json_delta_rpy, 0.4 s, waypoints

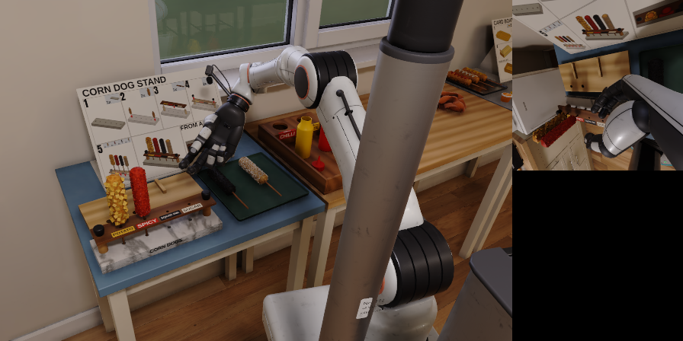R 586 278 165, -82 56 -9, 28 26 -92, 46, tips 21 33 176, 34 100 178, 9 100 178, -14 57 94, -30 56 85. Base. Camera -327 345 749, 80 -21 -56, -23 -97 4

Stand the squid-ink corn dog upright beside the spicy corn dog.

{"arm": {"position": {"x": 31.7, "y": -22.6, "z": 2.0}, "rotation": {"roll": -28.3, "pitch": -0.9, "yaw": -2.5}, "thumb": {"thumb_x": 0.1, "thumb_y": -0.1, "thumb_z": 0.0}, "ring": {"ring_x": 0.0, "ring_y": 0.0, "ring_z": 0.1}, "little": {"little_x": 0.2, "little_y": 0.2, "little_z": -0.4}}, "base": {"forward": 0.0, "left": -0.2, "turn_left": 0.0}}
